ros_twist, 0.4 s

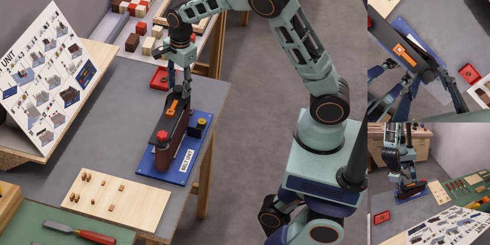R 498 -107 163, 0 -1 -100, 88 -47 0, 54. Base. Camera 96 1234 1400, 19 -68 -71, -95 -30 3

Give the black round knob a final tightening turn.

twist: {linear: {x: -0.015, y: 0.002, z: 0.158}, angular: {x: 0.00, y: 0.00, z: 0.00}}
gripper: {position: 0.090}
cmd_vel: {linear: {x: 0.000, y: 0.000}, angular: {z: 0.000}}
